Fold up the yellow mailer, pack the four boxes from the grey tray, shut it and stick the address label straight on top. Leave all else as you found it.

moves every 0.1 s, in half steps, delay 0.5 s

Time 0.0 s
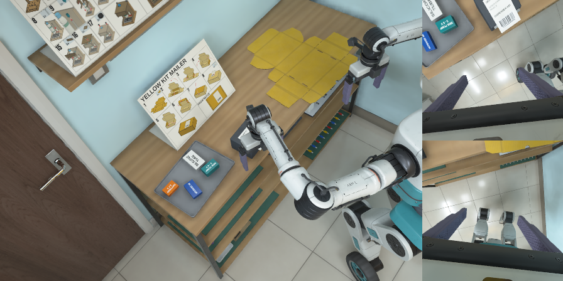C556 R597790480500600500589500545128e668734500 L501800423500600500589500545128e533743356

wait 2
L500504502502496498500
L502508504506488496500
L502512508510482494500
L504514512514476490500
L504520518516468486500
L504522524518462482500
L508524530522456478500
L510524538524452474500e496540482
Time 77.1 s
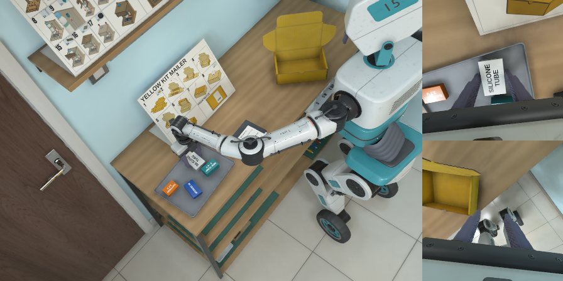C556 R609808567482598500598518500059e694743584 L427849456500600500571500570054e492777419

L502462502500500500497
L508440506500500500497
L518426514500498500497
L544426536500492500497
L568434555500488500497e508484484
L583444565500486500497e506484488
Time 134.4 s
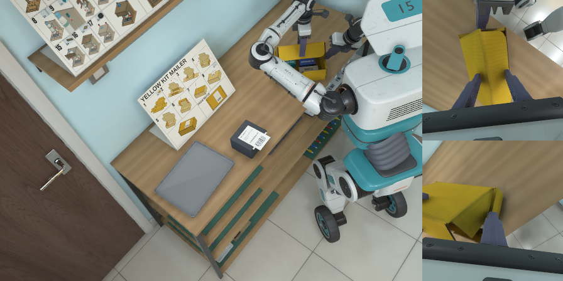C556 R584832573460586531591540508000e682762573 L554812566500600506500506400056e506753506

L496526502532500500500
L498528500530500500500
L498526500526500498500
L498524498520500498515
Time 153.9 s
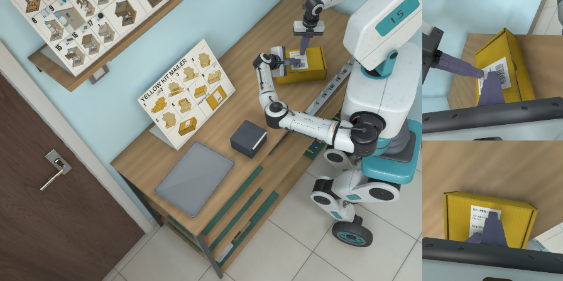C556 R558832583486599500599514499000e637769609 L552829567565558550500565424000e517784461

hold
hold
R502496502 L496484498
R504476502500502500518 L488466492500500500520
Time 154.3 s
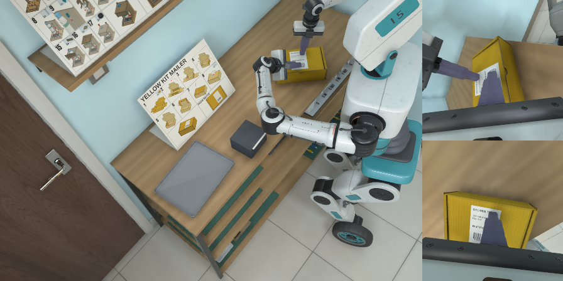C556 R558832583486599500599514499000e637769609 L552826560565559549499564424000e513782453

R516442502 L464448482e492472484
R532418498500500500540 L440438475500500500540e490468482
R544408498500498500540 L418438469500500500537
R550412500500500498540 L414444467500500500526
R542430500500500498539 L432456475e496498494
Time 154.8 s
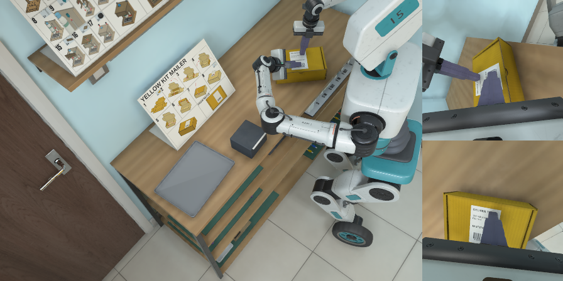C556 R558831583486599500599514499000e637769609 L552825560565559548499564423000e513781452

R528456500 L458474482e502500500
R514480500 L480490492
hold
hold
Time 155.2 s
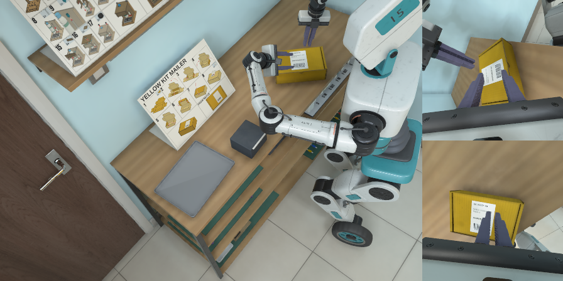C556 R564816583486599500599514499021e642766608 L540813555565559548499564423049e511775448

hold
hold
hold
hold
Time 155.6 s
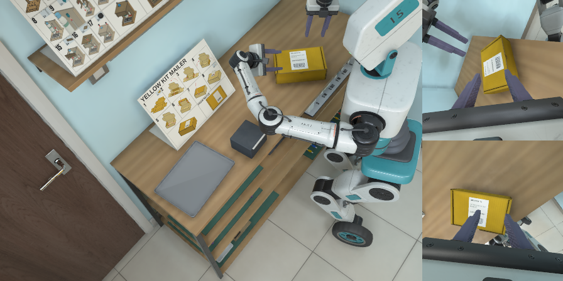C556 R570805583486599500599514498060e645766608 L529806550565559548499564423060e511774447

hold
hold
hold
hold
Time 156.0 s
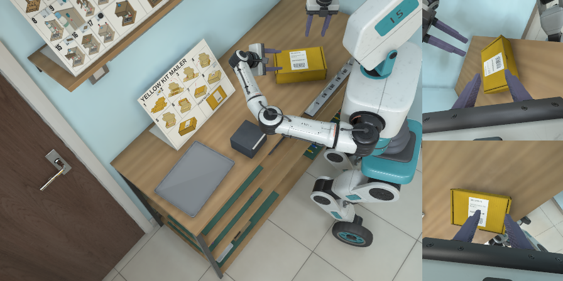C556 R570805583486599500599514498060e645766608 L529806550565559548499564423060e511774447

hold
hold
L498500500
hold
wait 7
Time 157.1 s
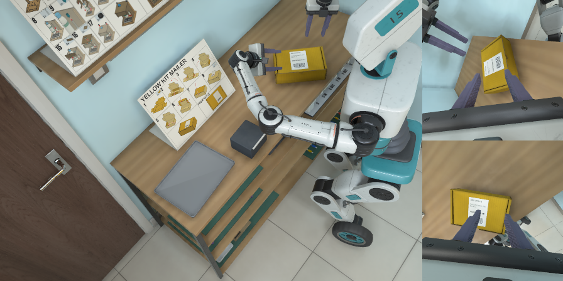C556 R570805583486599500599514499060e645765608 L529806550565559548499564423060e511774447

done
